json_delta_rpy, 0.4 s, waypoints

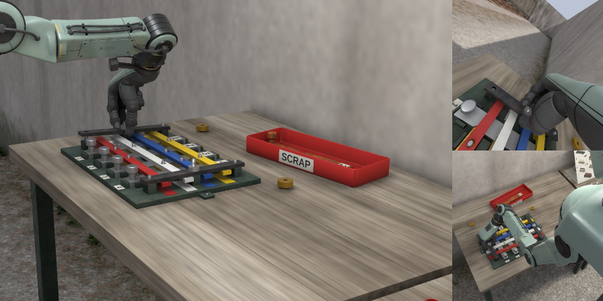R 582 72 41, -1 1 -100, 10 99 1, 18, tips 19 38 148, 31 75 150, 8 75 150, -13 52 67. Base. Camera -262 -1365 501, 59 75 -30, 78 -62 1

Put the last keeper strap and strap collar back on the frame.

{"arm": {"position": {"x": 0.0, "y": -0.1, "z": 6.1}, "rotation": {"roll": -0.1, "pitch": 0.0, "yaw": 0.0}, "grip": 0.03, "thumb": {"thumb_x": 2.6, "thumb_y": 26.8, "thumb_z": -9.9}, "index": {"index_x": -1.6, "index_y": -12.3, "index_z": -4.6}, "middle": {"middle_x": -0.8, "middle_y": -14.1, "middle_z": -6.1}, "ring": {"ring_x": 0.0, "ring_y": 0.1, "ring_z": 0.0}}, "base": {"forward": -0.1, "left": 0.0, "turn_left": 0.0}}
